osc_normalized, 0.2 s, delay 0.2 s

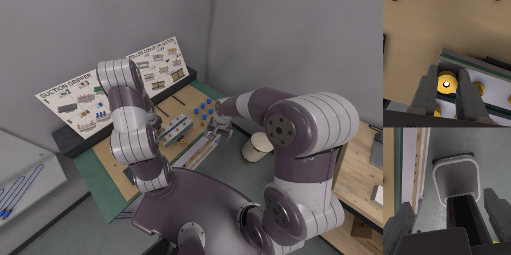R 348 36 1062, 0 0 -100, 0 -100 0, 94. L 300 379 964, -1 0 -100, 98 -21 -1, 26. Base. Camera 7 28 1629, 51 21 -83, 38 -92 0

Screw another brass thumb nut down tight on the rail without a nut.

[0.000, 0.000, 0.000, 0.000, 0.000, 0.000, -1.00, 0.000, -0.004, 0.000, -0.002, 0.001, -0.066, 0.65, 0.000, 0.000, 0.000]
